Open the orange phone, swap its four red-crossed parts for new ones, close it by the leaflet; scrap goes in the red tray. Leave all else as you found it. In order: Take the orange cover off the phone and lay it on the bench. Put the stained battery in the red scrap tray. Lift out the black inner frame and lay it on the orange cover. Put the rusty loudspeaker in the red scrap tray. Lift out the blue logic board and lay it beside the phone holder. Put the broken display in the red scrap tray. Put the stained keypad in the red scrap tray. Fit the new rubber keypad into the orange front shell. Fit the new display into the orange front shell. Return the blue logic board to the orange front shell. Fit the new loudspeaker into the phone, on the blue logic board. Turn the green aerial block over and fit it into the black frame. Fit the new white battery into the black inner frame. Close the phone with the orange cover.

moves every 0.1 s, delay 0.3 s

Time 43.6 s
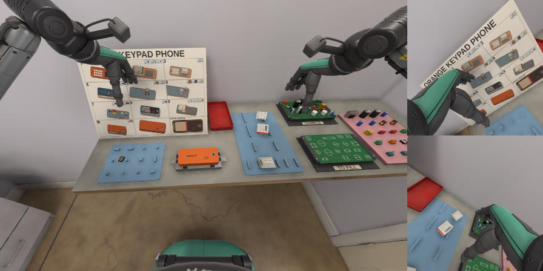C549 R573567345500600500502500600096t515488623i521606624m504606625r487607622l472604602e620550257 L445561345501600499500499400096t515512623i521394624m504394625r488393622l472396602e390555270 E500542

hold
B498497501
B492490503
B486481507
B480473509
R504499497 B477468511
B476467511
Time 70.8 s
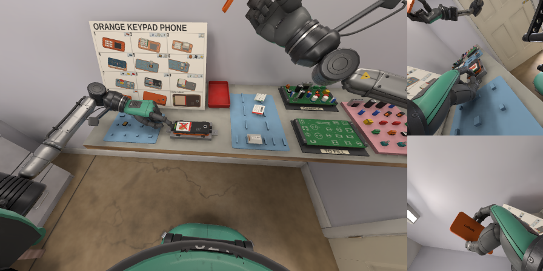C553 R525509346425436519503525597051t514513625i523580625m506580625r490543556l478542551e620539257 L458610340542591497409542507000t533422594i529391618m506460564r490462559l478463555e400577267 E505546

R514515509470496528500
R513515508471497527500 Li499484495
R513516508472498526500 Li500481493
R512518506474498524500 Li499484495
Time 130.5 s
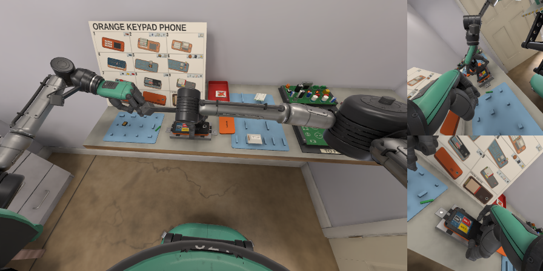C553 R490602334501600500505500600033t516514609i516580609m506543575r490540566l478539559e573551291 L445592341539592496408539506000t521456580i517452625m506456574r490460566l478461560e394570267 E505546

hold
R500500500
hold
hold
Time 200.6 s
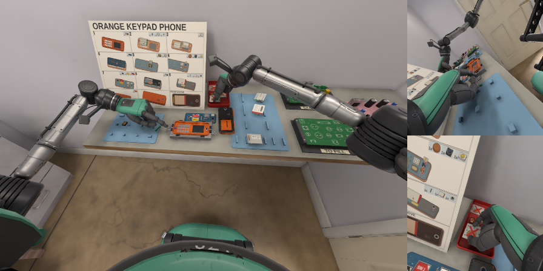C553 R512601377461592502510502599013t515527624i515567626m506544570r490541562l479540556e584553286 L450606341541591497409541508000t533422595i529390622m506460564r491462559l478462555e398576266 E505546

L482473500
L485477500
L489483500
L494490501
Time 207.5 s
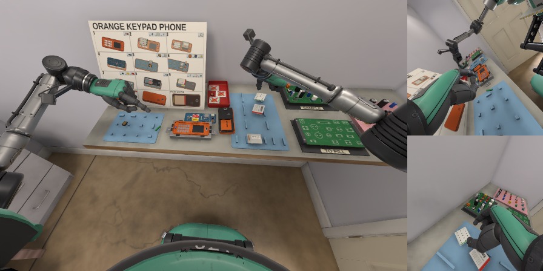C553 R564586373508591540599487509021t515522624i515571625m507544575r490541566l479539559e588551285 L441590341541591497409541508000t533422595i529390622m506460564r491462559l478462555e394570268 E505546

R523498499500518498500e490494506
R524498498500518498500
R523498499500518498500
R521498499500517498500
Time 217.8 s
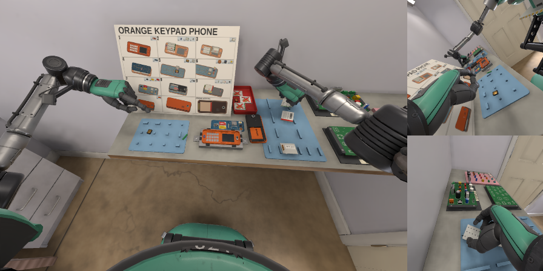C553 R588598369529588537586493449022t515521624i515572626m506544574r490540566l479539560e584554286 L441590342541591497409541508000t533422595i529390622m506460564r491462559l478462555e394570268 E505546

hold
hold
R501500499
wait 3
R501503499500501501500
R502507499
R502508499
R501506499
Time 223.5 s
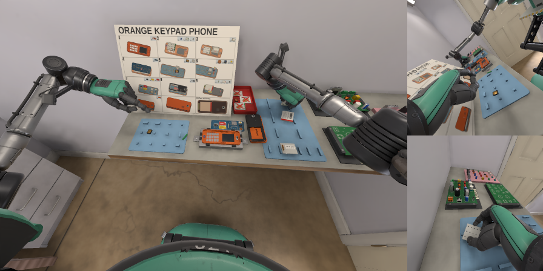C553 R589601369528589537586494449017t514525625i515569626m506544569r490541562l478540556e584555286 L441590342541591497409541508000t533422595i529390622m506460564r491462559l478462555e394570268 E505546

R499487490500487501500
R499490489500484501500
R498494488500483500500
R497498487499482500500
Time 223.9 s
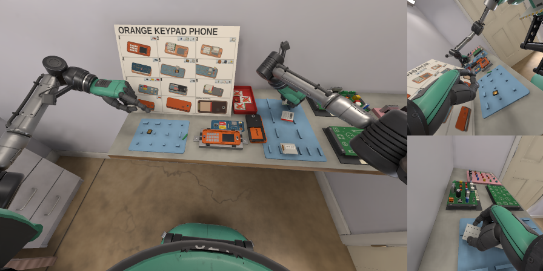C553 R588598367525589539590494456017t514525625i515569626m506544570r490541562l479540556e591555282 L441590342541591497409541508000t533422595i529390622m506460564r491462559l478462555e395570268 E505546

R497499487499481501500
R498499487499481501500e526494478
R498499487500482501500e525493478
R497499486500482501500e523494477
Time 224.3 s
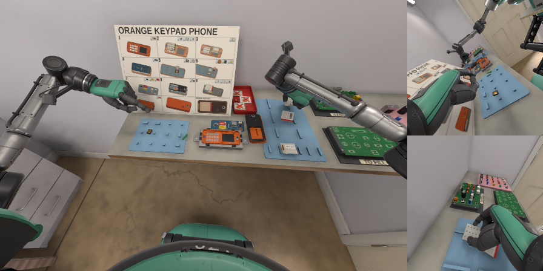C553 R587595362513589544598494482017t514525625i515569626m506544570r490541562l479540556e603555273 L441590342541591497409541508000t533422595i529390622m506460564r491462559l478462555e394570268 E505546

R497500486499481501500e521494476
R498499487499481501500
R498500487500482501500
R497500487500482501500
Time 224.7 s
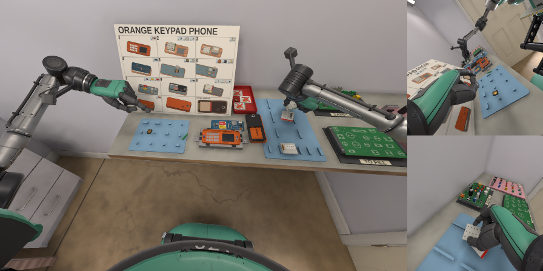C553 R585595356500589545599495510017t514525625i515568626m506544570r490541562l479540556e613552263 L441590341541591497409541508000t533422595i529390622m506460564r491462559l478462555e394570268 E505546

R497500488499481501500
R498499488499481501500
R498499488500482501500
R497500487500482501500
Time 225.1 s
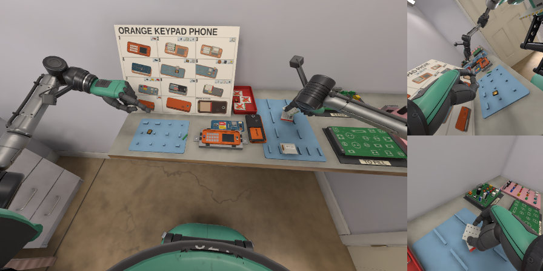C553 R583595350485590542592497540017t514525625i515568626m506544570r490541562l479540556e620549253 L441590342541591497409541508000t533422595i529390622m506460564r491462559l478462555e394570268 E505546

R497500487499481501500
R497500488499481500500
R497500488500481500500
R497501488500481501500
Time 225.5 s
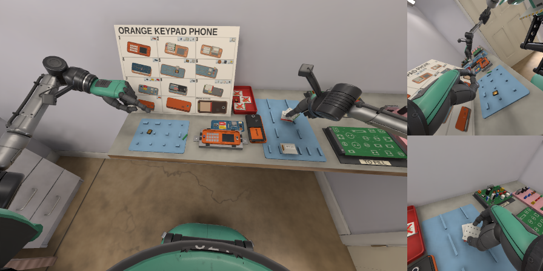C553 R582595345475590537579498561017t514525625i515568626m506544570r490541562l479540556e625544242 L441590342541591497409541508000t533422595i529390622m506460564r491462559l478462555e394570268 E505546

R497500488499482501500
R497500488499482500500
R497500488499481500500
R497502489499481501500
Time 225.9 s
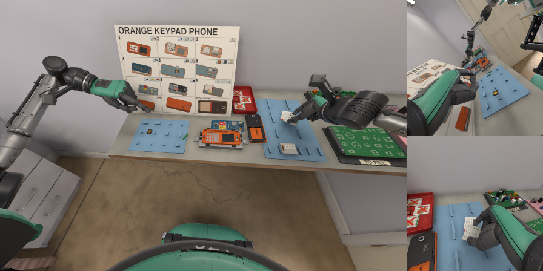C553 R580596340466590527559498581017t514525625i515568626m506544570r490541562l479540556e628540234 L441590342541591497409541508000t533422595i529390622m506460564r491462559l478462555e394570268 E505546

R497504490499483501500
R497506491500485501500
R498508494500489500500
R500509496500493500500
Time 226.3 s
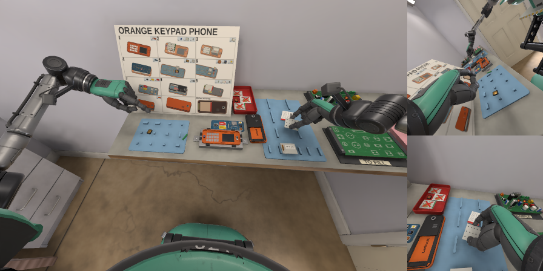C553 R578596334459590514532500595017t514525625i515568626m506544570r490541562l479540556e628537229 L441590342541591497409541508000t533422595i529390622m506460564r491462559l478462555e394570268 E505546

R499506498
R499503499500498500500
hold
hold
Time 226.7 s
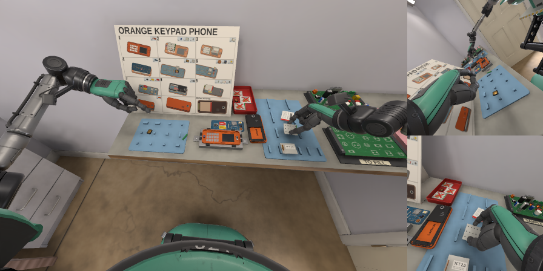C553 R577600332457590510521499598017t514525625i515568626m506544570r490541562l479540556e628537228 L441590342541591497409541508000t533422595i529390622m506460564r491462559l478462555e394570268 E505546

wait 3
R500500500
R501502500499500500500
R501504499
R500505499
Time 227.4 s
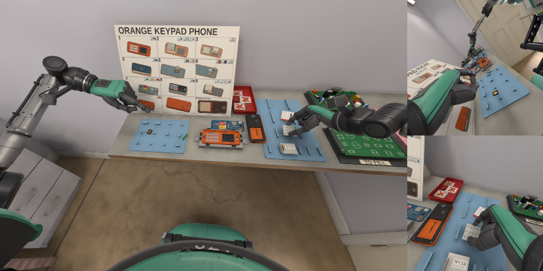C553 R577600331457590509520499598017t514525625i515568626m506544570r490541562l479540556e628537228 L441590342541591497409541508000t533422595i529390622m506460564r491462559l478462555e394570268 E505546

R500505500
R500505500
R500505500
R500504500
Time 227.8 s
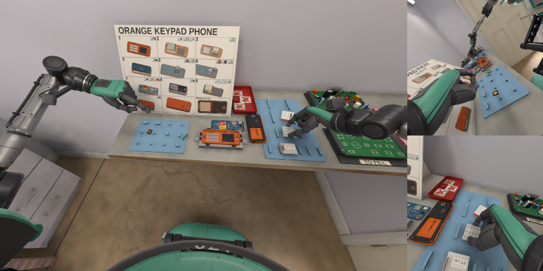C553 R577602331457590508520500598017t514525625i515568626m506544570r490541562l479540556e628537229 L441590342541591497409541508000t533422595i529390622m506460564r491462559l478462555e394570268 E505546

R500499500
hold
hold
hold
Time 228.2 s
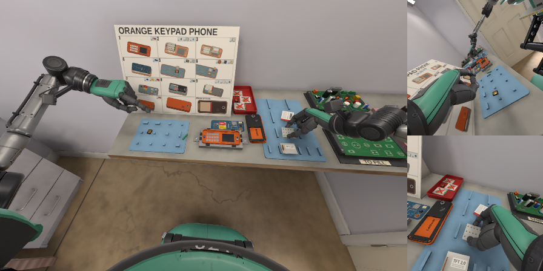C553 R577603331457590508520500598017t515524625i515568626m506544570r490541562l479540556e628538229 L441590342541591497409541508000t533422595i529390622m506460564r491462559l478462555e394570268 E505546

hold
hold
hold
R499502500
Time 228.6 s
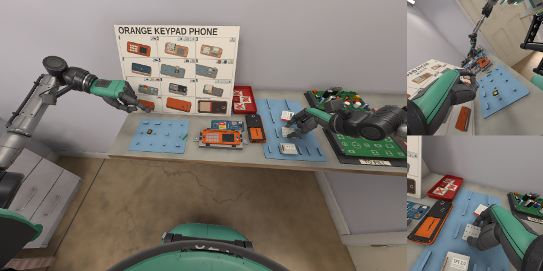C553 R577603331457590508520500598017t515524625i515568626m506544570r490541562l479540556e628538229 L441590342541591497409541508000t533422595i529390622m506460564r491462559l478462555e394570268 E505546

R499504499
R500500500
R500499500
hold
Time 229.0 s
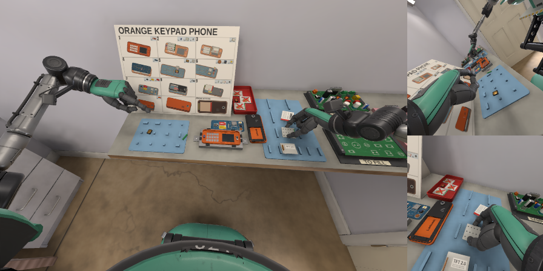C553 R577603331457590508520500598016t515525625i515569626m506544570r490541562l479540556e628538229 L441590342541591497409541508000t533422595i529390622m506460564r491462559l478462555e394570268 E505546

hold
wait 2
Rt501505499i500495499
R499500499t500502500i500498500
Rt500499500i500501500
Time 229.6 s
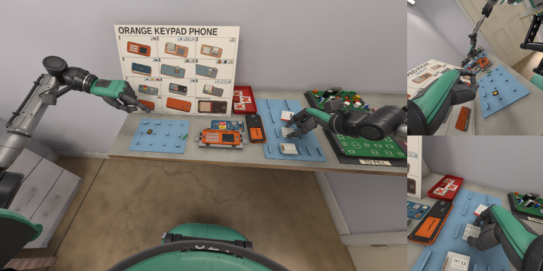C553 R577603331457590508520500598017t514525625i515569626m506544570r490541562l479540556e628538229 L441590342541591497409541508000t533422595i529390622m506460564r491462559l478462555e394570268 E505546

hold
Rt500498500i500502500
Rt500497500i500502500
Rt500495500i500503500
Rt500495500
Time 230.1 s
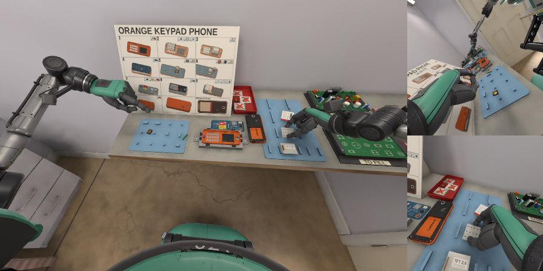C553 R577603331457590508520500598018t515524625i515570626m506544570r490541562l479540556e628538229 L441590342541591497409541508000t533422595i529390622m506460564r491462559l478462555e394570268 E505546

Rt500495500
Rt500499500
hold
R500498500t500502500i500499500m500500502r500500502l500500501
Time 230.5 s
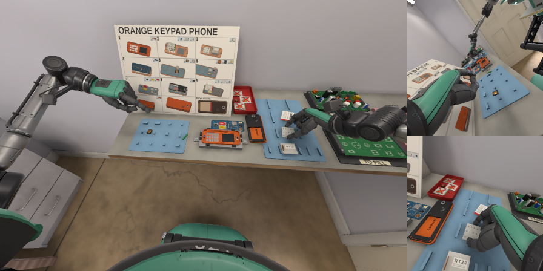C553 R577603331457590508520500598024t515520625i515573626m506544570r490541562l479540556e628538229 L441590342541591497409541508000t533422595i529390622m506460564r491462559l478462555e394570268 E505546

R500495500t500503499i500499499m500500503r500499503l500500502
R501495500i500498499r500499503
Rm500500502
R500499500t500501500m500500502r500500501l500499501
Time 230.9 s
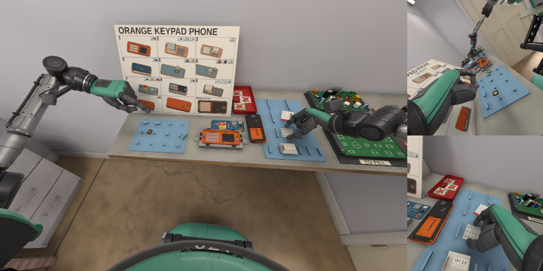C553 R577602331457590508520500598023t515520625i515573626m506544572r490541564l479540557e628537229 L441590342541591497409541508000t533422595i529390622m506460564r491462559l478462555e394570268 E505546

Rr500500501
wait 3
R500503499501498500500
R501505498502496499500
hold
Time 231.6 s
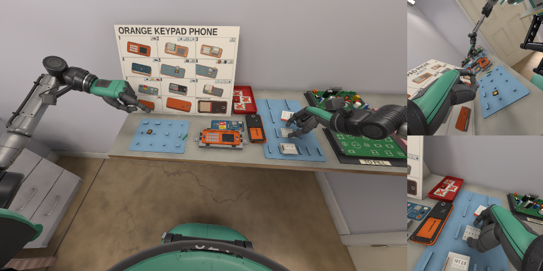C553 R577602331457590508520500598020t515522624i515572625m506543574r490540566l478539559e628537229 L441590342541591497409541508000t533422595i529390622m506460564r491462559l478462555e394570268 E505546

hold
R500500500
hold
hold
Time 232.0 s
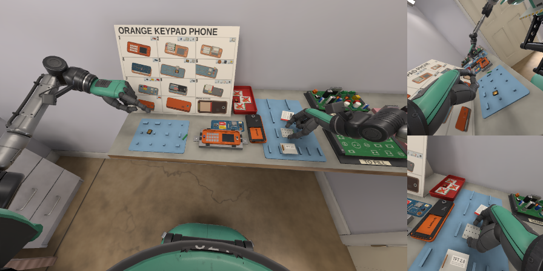C553 R577603331458590508516498599020t515522624i515572625m506543574r490540566l478539559e628537228 L441590342541591497409541508000t533422595i529390622m506460564r491462559l478462555e394570268 E505546

hold
R500501500
hold
R500502500
hold
Rt500502500i500498500
Rt500508500i500492500
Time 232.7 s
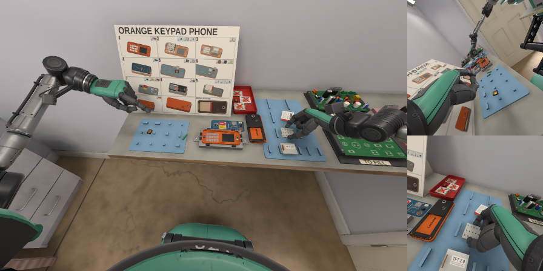C553 R577604331458590508516498599020t515522624i515572625m506543574r490540566l478539559e628537228 L441590342541591497409541508000t533422595i529390622m506460564r491462559l478462555e394570268 E505546

R500502500t500501500i500498500
Rt500505499i501496499m500500498r500500498l501500499
R500502500t500509498i501493498m500500497r500500497l501500497
Rm500500497
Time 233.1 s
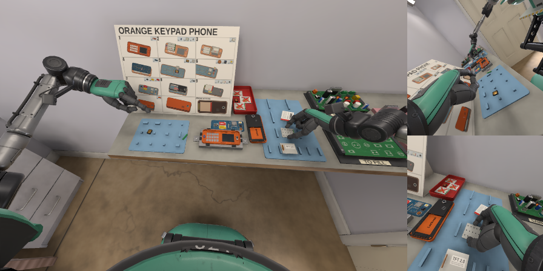C553 R577604331458590508516498599018t516524625i515569625m506543574r490540566l478539559e628537229 L441590342541591497409541508000t533422595i529390622m506460564r491462559l478462555e395570268 E505546

R500501500m500500497r500500497l501500497
Rm500500497r500500497
Rm500500497l500501498
Rm500500497r500501497l500501498
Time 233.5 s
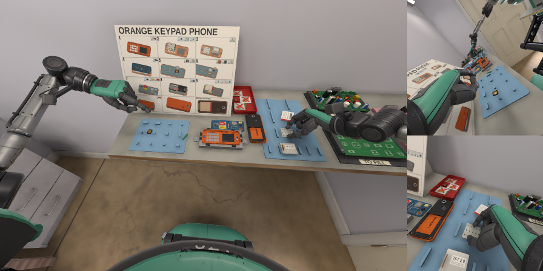C553 R577603331458590508516499599014t516526624i516566625m507544571r490540563l479539556e628537228 L441590342541591497409541508000t533422595i529390622m506460564r491462559l478462555e395570268 E505546

Rm500500497
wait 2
Rt499505499i500497499r500501499l500501499
Rt499504500i500497500r500501500l500501500
Ri500498500m500500501l500500501
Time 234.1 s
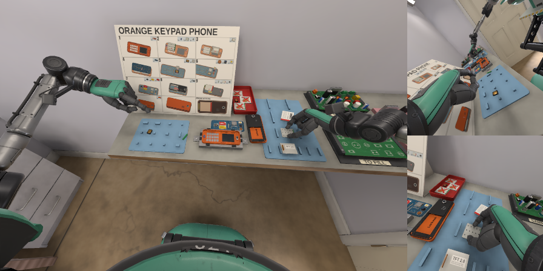C553 R577603331458590508516498599013t516527625i515566625m507544566r490542559l479541554e628537228 L441590342541591497409541508000t533422595i529390622m506460564r491462559l478462555e395570268 E505546

Rt499503500m500500502r500500501
R500500500r500500502
R500497500i500499500m500500502l500500501
R499494500
R497490500t500502499r500499501l501500501
R491484499500499500500m500500501
R483481498
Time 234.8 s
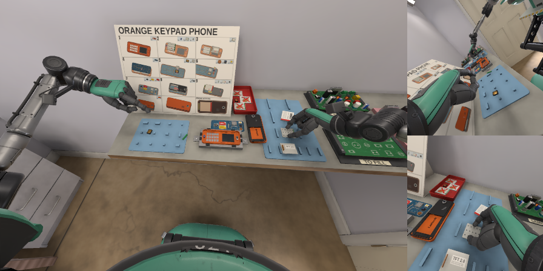C553 R577602331458590508516499599013t515527624i515567625m507543568r490542561l478540555e628537228 L441590342541591497409541508000t533422595i529390622m506460564r491462559l478462555e394570268 E505546

R469487497l500499501
R457495496500499500500m500500501
R451499496500498500500
R450500496
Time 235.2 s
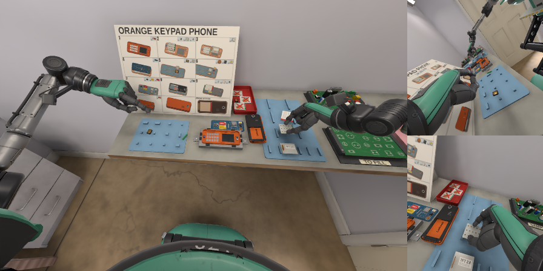C553 R569596330458590508515499599013t515527624i515567625m507543569r490541562l479540555e628537229 L441590342541591497409541508000t533422595i529390622m506460564r491462559l478462555e394570268 E505546

R449500495499499500500r500500501
R449500495499498500500
R450500495500498500500e485519532
R450500495e483518533
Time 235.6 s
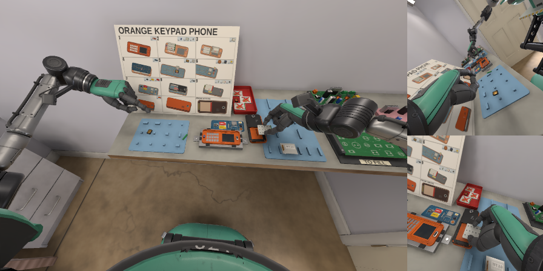C553 R548596328458590506513499599013t515527624i515567625m507543570r490541562l479539556e625545240 L441590342541591497409541508000t533422595i529390622m506460564r491462559l478462555e394570268 E505546

R450499495500499500500
R450500495500498500500
R455500496
R462501496500499500500
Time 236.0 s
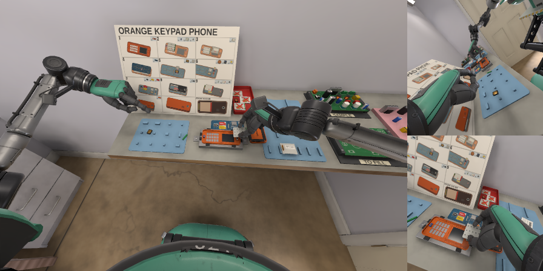C553 R523596326457590505511499599013t515527624i515567625m507543570r490541562l479539556e618554255 L441590342541591497409541508000t533422595i529390622m506460564r491462559l478462555e394570268 E505546

R474504497
R485506498
R494505499
R498503500
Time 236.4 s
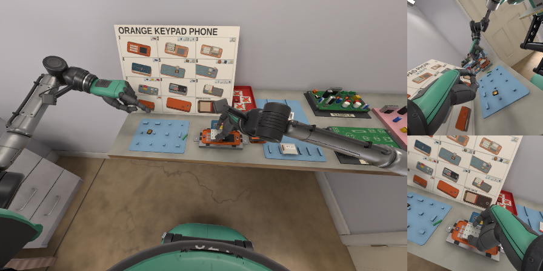C553 R510597325457590504509500600013t515527624i515567625m507543570r490541562l479539556e607561265 L441590342541591497409541508000t533422595i529390622m506460564r491462559l478462555e395570268 E505546

hold
hold
hold
hold
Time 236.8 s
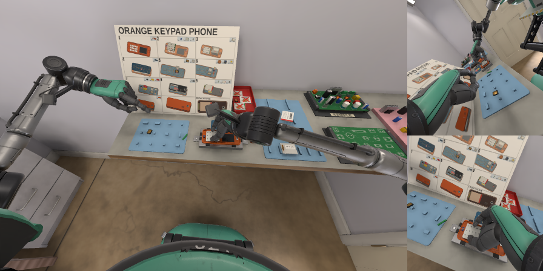C553 R508598325457590505509499600013t515527624i515567625m507543570r490541562l479539556e606562266 L441590342541591497409541508000t533422595i529390622m506460564r491462559l478462555e394570268 E505546

hold
R501502500500501506500e506498494
R502503501499502510500
R502502501499501508500
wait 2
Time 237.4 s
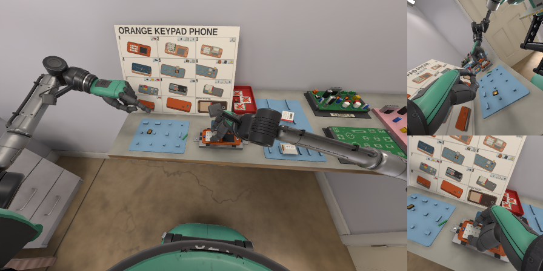C553 R508599325451587505511501599013t515527624i515567625m507543570r490541562l479539556e608562264 L441590342541591497409541508000t533422595i529390622m506460564r491462559l478462555e395570268 E505546

R500500500
hold
hold
R500501500
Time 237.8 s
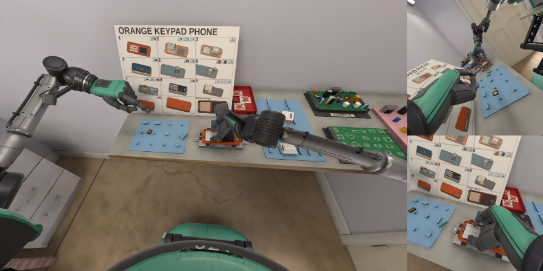C553 R508599325448585504511501599013t515527624i515567625m507543570r490541562l479539556e609562263 L441591342541591497409541508000t533422595i529390622m506460564r491462559l478462555e395570268 E505546

R499501499
R498501498
hold
R499501499
R500501501
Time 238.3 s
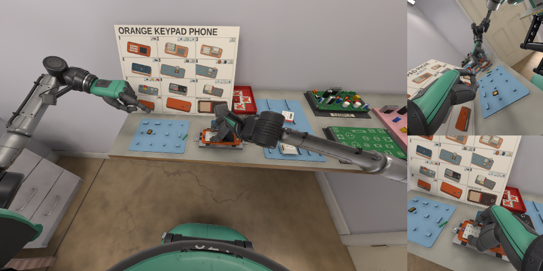C553 R508600325448585504511501599013t515527624i515567625m507543570r490541562l479539556e608562263 L441590342541591497409541508000t533422595i529390622m506460564r491462559l478462555e394570268 E505546

R500501502
R500501502
R500501502
hold
R501501501
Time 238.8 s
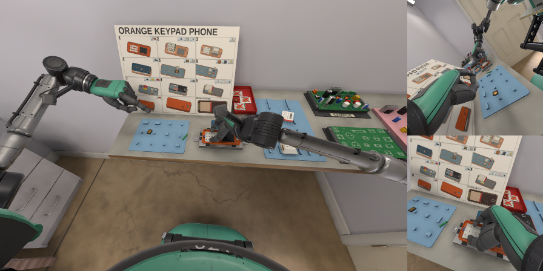C553 R507600325448585504511501599013t515527624i516567625m507543570r490541562l479539556e608563263 L441590342541591497409541508000t533422595i529390622m506460564r491462559l478462555e394570268 E505546

hold
R502500500
R503500500
R503501500
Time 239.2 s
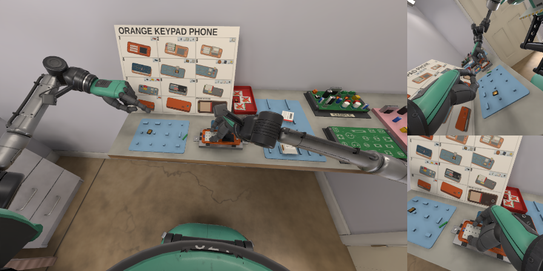C553 R507600325448585505511501599013t515527624i516567625m507543570r490541562l479539556e608563263 L441590342541591497409541508000t533422595i529390622m506460564r491462559l478462555e394570268 E505546

R502501500
hold
R501500499
R500500498
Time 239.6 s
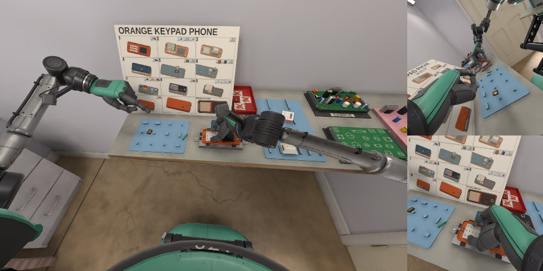C553 R508600325448585504511501599013t515527624i516567625m507543570r490541562l479539556e609562262 L441590342541591497409541508000t533422595i529390622m506460564r491462559l478462555e394570268 E505546

R500501497
R500501497
hold
Rt500501500
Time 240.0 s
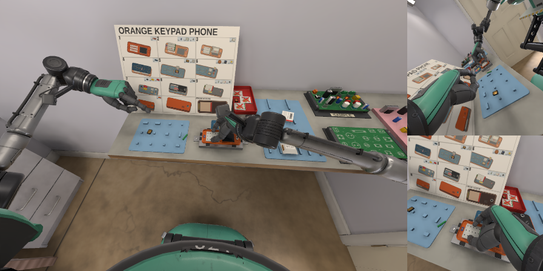C553 R509600325448585505511501599013t515527624i516567625m507543570r490541562l479539556e609562262 L441590342541591497409541508000t533422595i529390622m506460564r491462559l478462555e394570268 E505546

R499501500
R498501501
hold
hold
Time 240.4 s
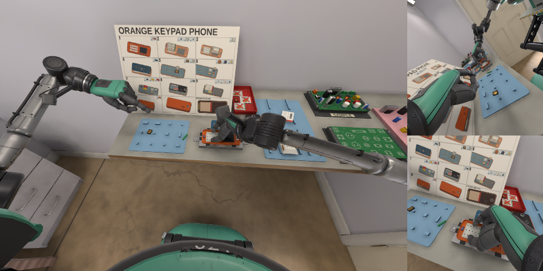C553 R509600325448585505511501599013t515528624i516568625m507543570r490541562l479539556e609563262 L441590342541591497409541508000t533422595i529390622m506460564r491462559l478462555e395570268 E505546

hold
hold
hold
hold
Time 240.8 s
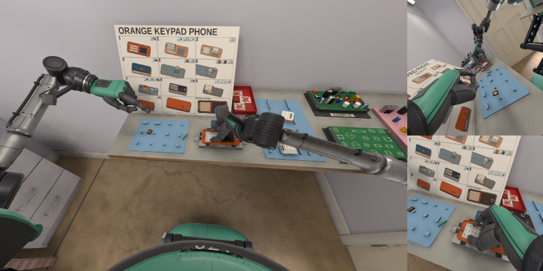C553 R508600325448585505511501599013t515527624i516567625m507543570r490541562l479539556e609563262 L441590342541591497409541508000t533422595i529390622m506460564r491462559l478462555e394570268 E505546

hold
hold
hold
hold
